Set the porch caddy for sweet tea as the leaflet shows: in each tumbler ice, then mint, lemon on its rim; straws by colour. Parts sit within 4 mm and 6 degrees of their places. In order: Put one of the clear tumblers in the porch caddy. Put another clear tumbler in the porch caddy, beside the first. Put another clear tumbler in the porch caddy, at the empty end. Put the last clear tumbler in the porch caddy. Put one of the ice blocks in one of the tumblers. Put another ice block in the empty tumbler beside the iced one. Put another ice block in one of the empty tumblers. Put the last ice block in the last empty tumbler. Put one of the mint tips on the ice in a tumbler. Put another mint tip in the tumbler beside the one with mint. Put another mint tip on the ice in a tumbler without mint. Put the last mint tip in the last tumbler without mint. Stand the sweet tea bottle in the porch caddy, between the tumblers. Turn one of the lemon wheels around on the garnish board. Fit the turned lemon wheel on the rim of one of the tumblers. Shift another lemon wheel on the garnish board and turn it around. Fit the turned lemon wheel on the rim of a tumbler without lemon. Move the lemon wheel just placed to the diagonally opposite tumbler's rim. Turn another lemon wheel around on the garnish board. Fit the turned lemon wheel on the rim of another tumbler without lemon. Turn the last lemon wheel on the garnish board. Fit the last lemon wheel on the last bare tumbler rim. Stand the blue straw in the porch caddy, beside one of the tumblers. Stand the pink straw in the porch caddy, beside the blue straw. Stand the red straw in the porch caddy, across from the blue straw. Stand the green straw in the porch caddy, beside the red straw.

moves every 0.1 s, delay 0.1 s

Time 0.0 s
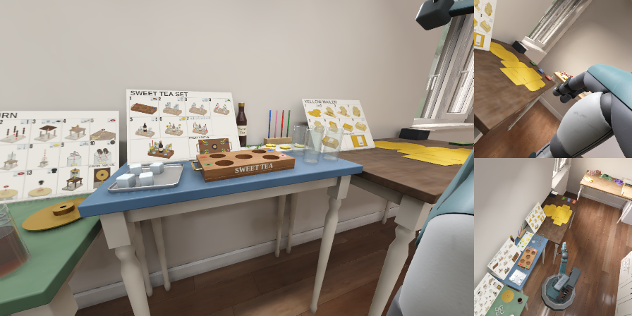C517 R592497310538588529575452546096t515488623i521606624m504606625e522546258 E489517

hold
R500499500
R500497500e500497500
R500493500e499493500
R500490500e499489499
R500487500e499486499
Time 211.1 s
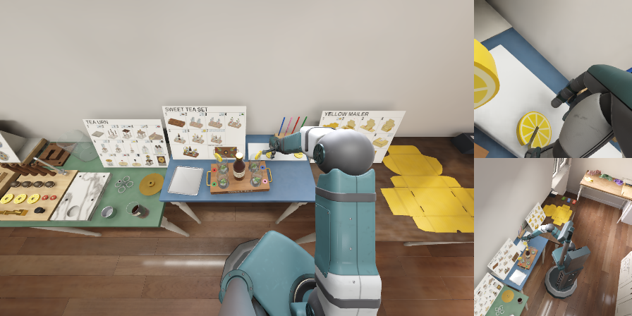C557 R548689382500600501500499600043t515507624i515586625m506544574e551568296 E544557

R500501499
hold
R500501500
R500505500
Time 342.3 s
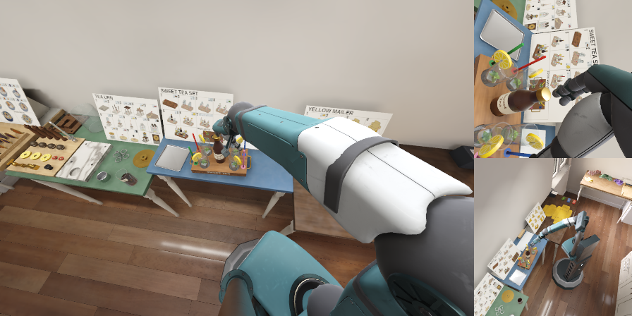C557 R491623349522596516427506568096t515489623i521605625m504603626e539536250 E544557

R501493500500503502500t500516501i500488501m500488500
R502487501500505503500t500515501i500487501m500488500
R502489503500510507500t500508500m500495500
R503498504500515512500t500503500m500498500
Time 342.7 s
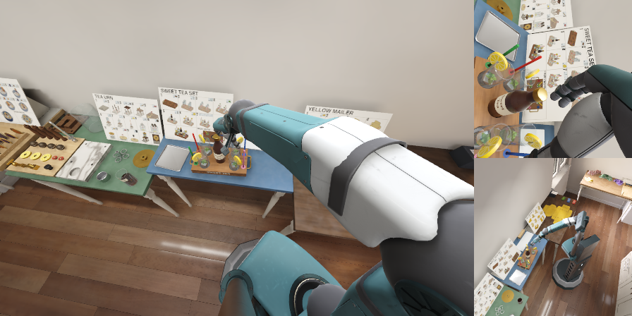C557 R491620349520597515429504570078t516502625i521594626m504595625e540535249 E544557

R505509505500521517500i500498500m500497500
R507517506500525521500t500504500i500499500m500499500
R507524507500526524500t500508500i500497500m500498500
R507529507500526525500t499500500i500498500m500497500
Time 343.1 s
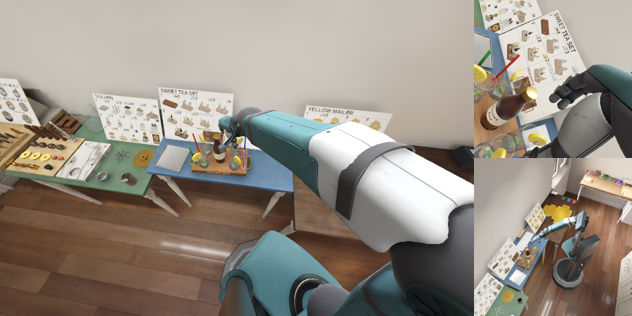C557 R492623351501599512453490588072t516505625i521591626m504592625e541535248 E544557

R508531506499526526500
R509532506499525527500t500496500
R508532506500524528500
R508533506500523529500
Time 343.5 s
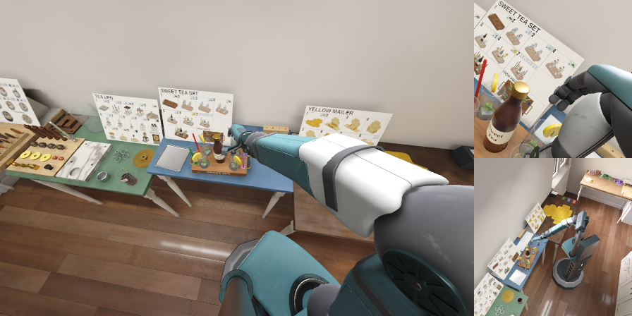C557 R494635354469593516495481598069t515506625i521589626m504589625e540537254 E544557

R508534506500522530500
R507534505500521531500
R507532504500518529500
R506528504500515526500
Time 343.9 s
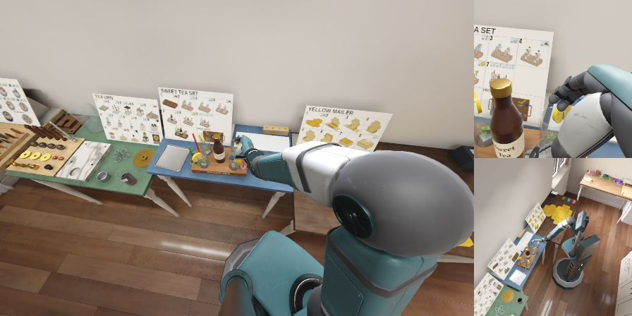C557 R495649357439573531534488593069t515505625i521589626m504589625e537543266 E544557

R505522504500511520500
R504515503500507514500
R502508501500504508500
R501503500
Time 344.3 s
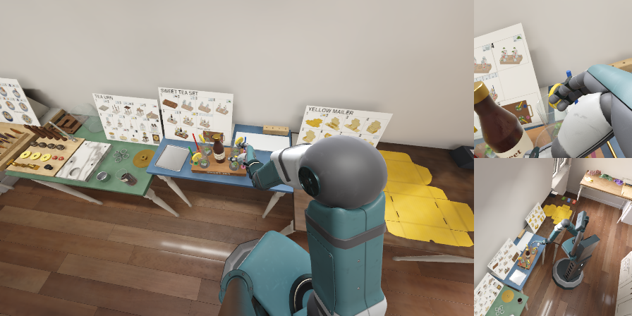C557 R497657359426552543551502586069t515505625i521589626m504589625e534551278 E544557

hold
hold
R500506500
R500513500
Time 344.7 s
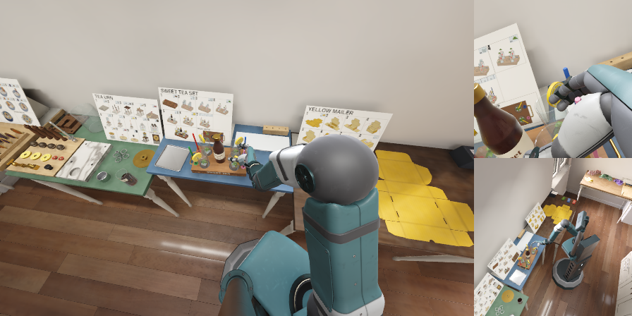C557 R497658359425550544552503585069t515505625i521589626m504589625e533553280 E544557

R500517500
R501517500
R501516500
R501515500
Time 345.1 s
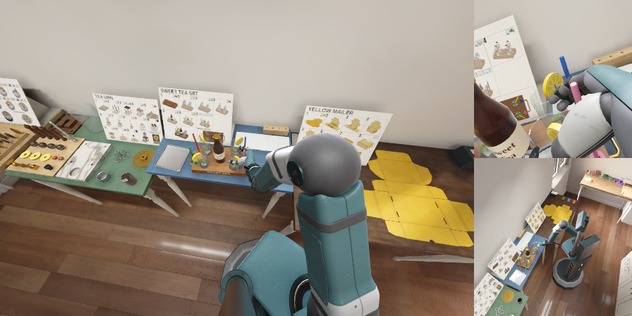C557 R497664359425550544552503585069t515505625i521589626m504589625e532557283 E544557

R500509500
hold
R500500499
hold
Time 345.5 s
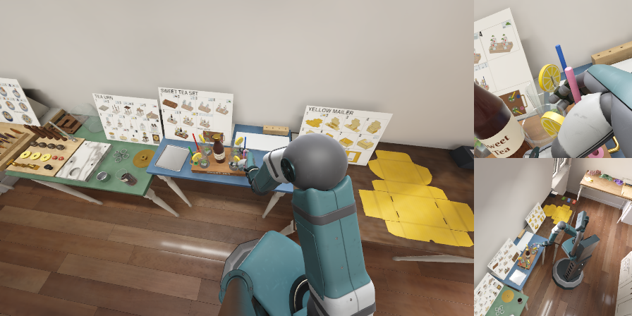C557 R497668359425550544552503585069t515505625i521589626m504589625e531560286 E544557

Rt500504500i500496500m500495500
hold
Rt500504500i500496500m500495500
Rt500504500i500496500m500495500
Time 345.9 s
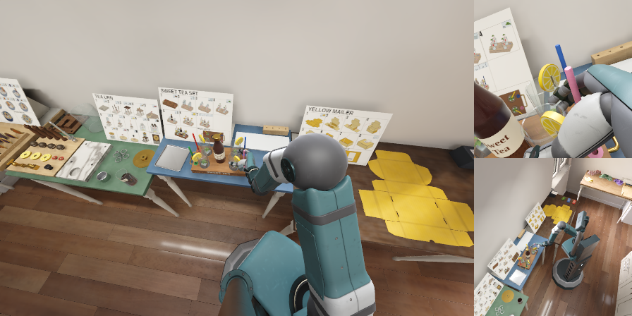C557 R497668359425550544552503585062t515508625i521586626m504585625e531560286 E544557

Ri500496500m500495500
Rt500504500i500496500m500495500
Rt500499500i500495500m500495500
Ri500495500m500500499
Ri500499500m500501500
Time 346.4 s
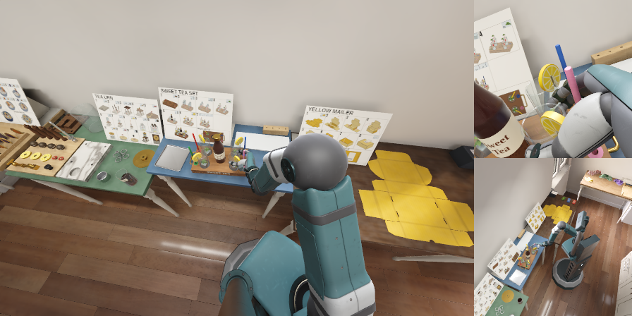C557 R497668359425550544552503585055t515510625i521581626m504580626e531560286 E544557

Rt500507500i500499500m500499500
Rt500512499i500496499m500496499
Rt500515499i500492499m500494499
Rt500512499i500491499
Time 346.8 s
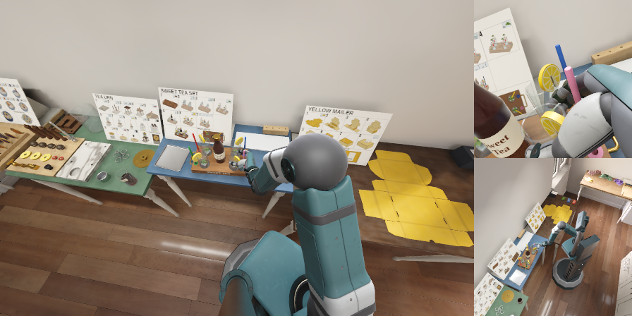C557 R497668359425550544552503585053t515512625i521579625m504580625e531560286 E544557

R501499500t501513499i500490499m500493499
R501498500
R500498500
R499498500
R498498500
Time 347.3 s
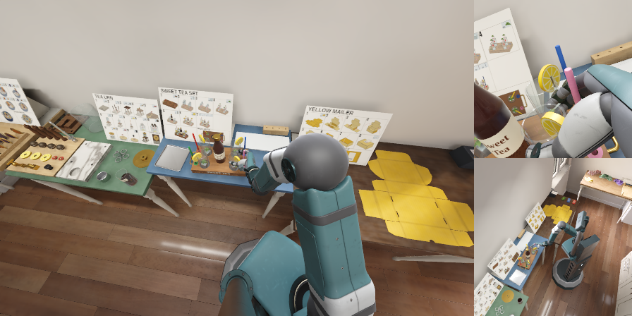C557 R497668359425550543552503585052t515511625i521578625m504579625e531559286 E544557

hold
R499500499
R500501499
hold
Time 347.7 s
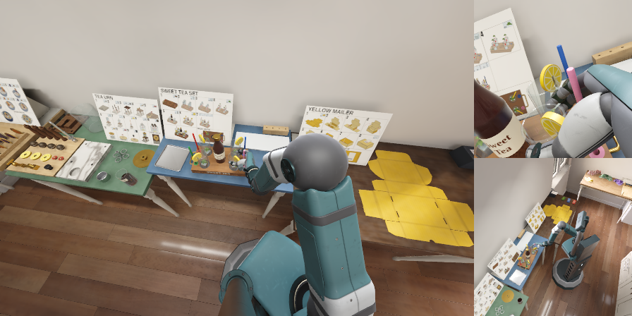C557 R497668359425550543552503586052t515511625i521578625m504579625e531559286 E544557

R500501500
hold
Rt501511499i500494499m500496499
Rt500504500i500498500m500499500
Rt500499500i500501500m500501500
Rt500497500i500503500m500503500
Rt500495500i500505500m500505500
Rt500492500i500511500m500510500
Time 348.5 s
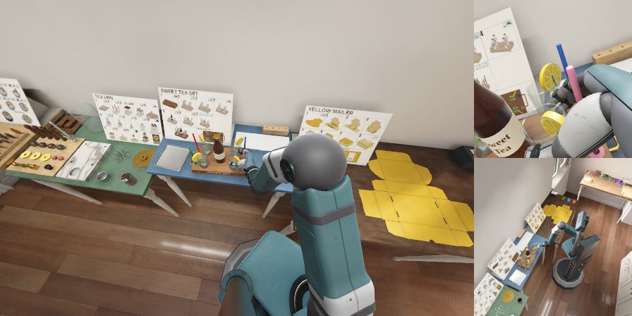C557 R497669359425550543552503586059t515508625i521582625m504582625e531560286 E544557

Rt500495500i500508500m500508500
Rt500498500i500504500m500504500
Rt500501500
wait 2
R500490500
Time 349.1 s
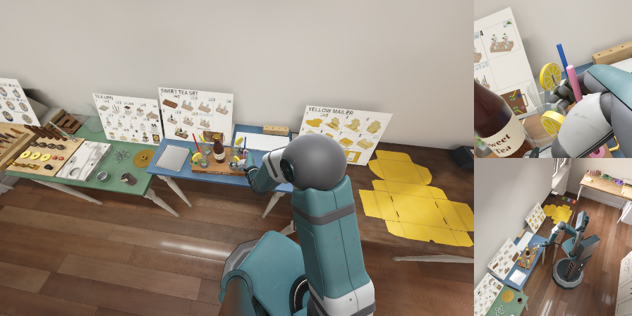C557 R497669359425550543552503586070t515504625i521589626m504589625e531560286 E544557

R500480500
R500474499
R500474499
R500473500
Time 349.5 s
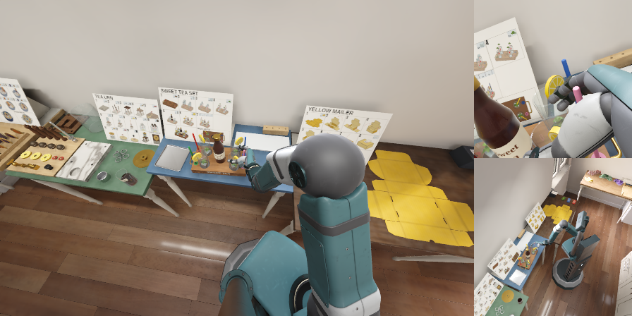C557 R497660359425550543552503586070t515504625i521589626m504589625e532555282 E544557

R500470500
R500461500
R501453500499500499500
R503452498496499496500
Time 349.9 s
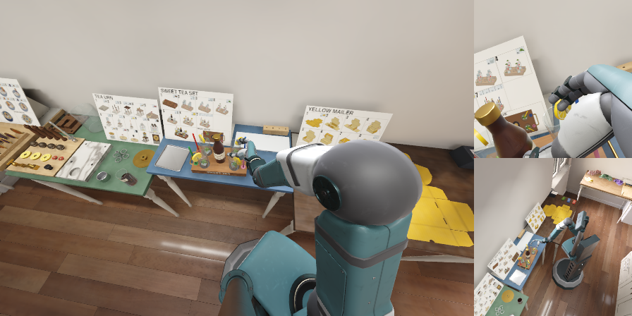C557 R497646359425550543552503586070t515504625i521589626m504589625e536546271 E544557

R505455497493499494500
R506463497490498492500
R507471497489497490500
R509477497487497489500
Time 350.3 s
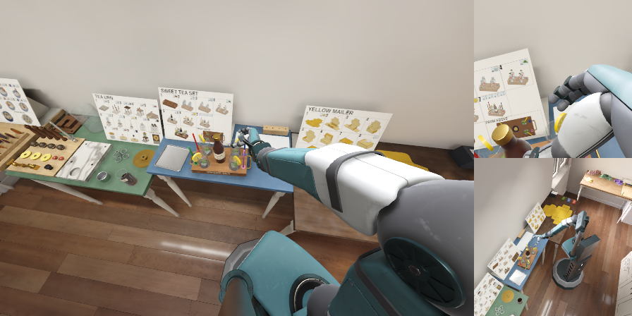C557 R499629358430562536551508586070t515504625i521589626m504589625e542536254 E544557

R510481496486496488500
R510484496485495488500
R510486496485495489500
R510487497485495490500
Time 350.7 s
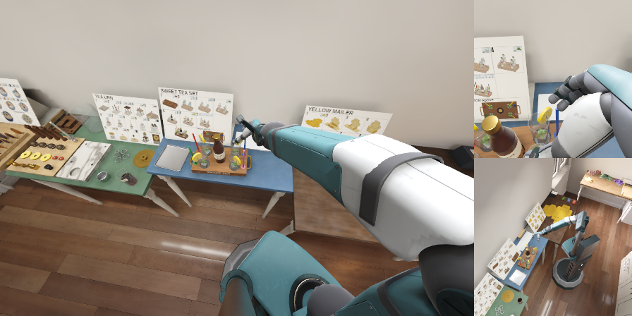C557 R503622355440578517548517586070t515504625i521589626m504589625e545534246 E544557

R509489497486495491500
R507492498489496493500
R505494498493497496500
R503497499496499498500
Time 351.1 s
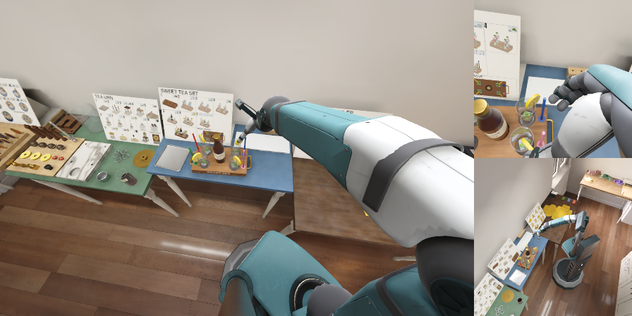C557 R507618353449586499545527585070t515504625i521589626m504589625e545534247 E544557

hold
hold
R500500500
hold
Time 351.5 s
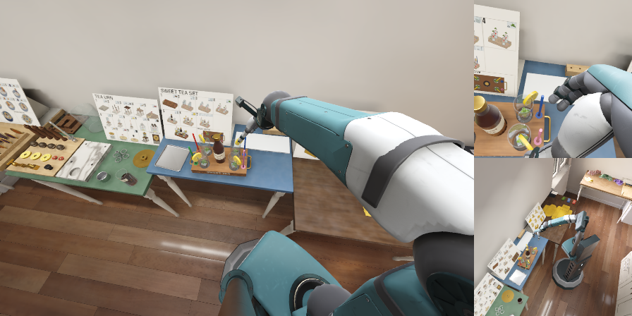C557 R508618353450587497545529585070t515504625i521589626m504589625e545534248 E544557

hold
hold
hold
hold
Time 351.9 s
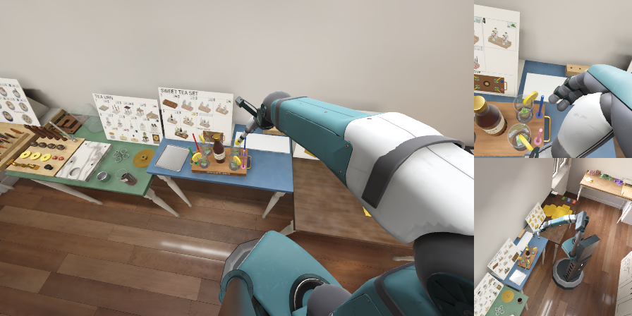C557 R508618353450587497545529585070t515504625i521589626m504589625e545534248 E544557

hold
hold
hold
hold
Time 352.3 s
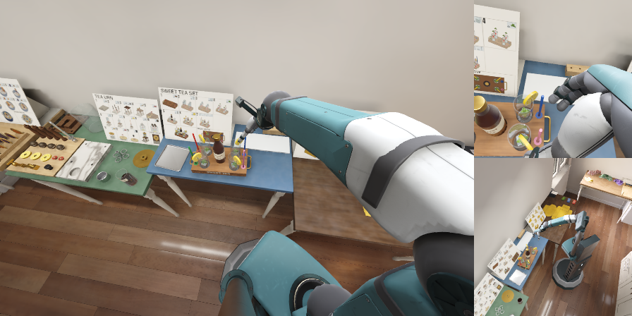C557 R508618353450587497545529585070t515504625i521589626m504589625e545534248 E544557

done
